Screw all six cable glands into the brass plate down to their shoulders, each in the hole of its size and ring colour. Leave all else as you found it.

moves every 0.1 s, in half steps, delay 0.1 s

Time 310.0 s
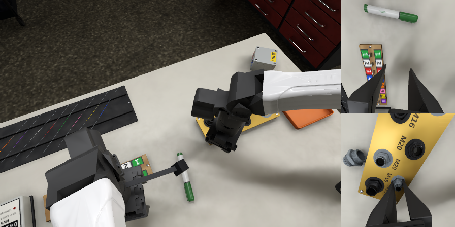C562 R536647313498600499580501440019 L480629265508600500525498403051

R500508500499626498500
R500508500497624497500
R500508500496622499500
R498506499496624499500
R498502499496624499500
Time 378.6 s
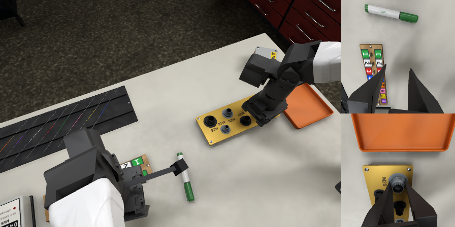C562 R569647328498600500537501407029 L480629265508600501525499403051

R500502500496626499500
R500502500496624499500
R500502500496624499500
R500500500496624501500
R500498500497626503500
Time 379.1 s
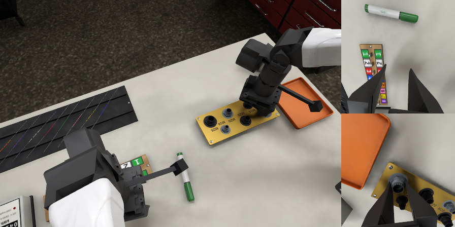C562 R569647328498600501439499421029 L480629265508600501525499403051

R500498500497626503500
R502498499497624503500
R502498499495622503500
R502498499495622503500
R502498501497624503500
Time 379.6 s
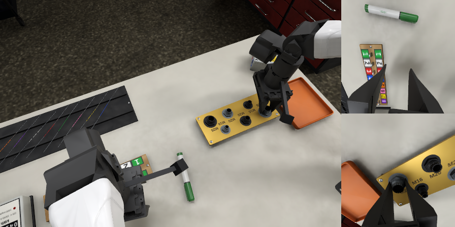C562 R569647328498600501401498514029 L480629265508600501525499403051

R502498499497624503500
R499500498497622503500
R499500496497614503500
R501498498498574501500
R504498501498534499518
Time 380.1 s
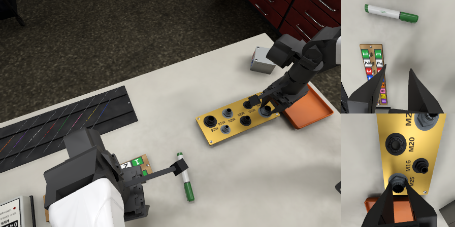C562 R569647328498600501452498588029 L480629265508600501525499403051

hold
hold
hold
R502496499502494501500
R502496501502454501500
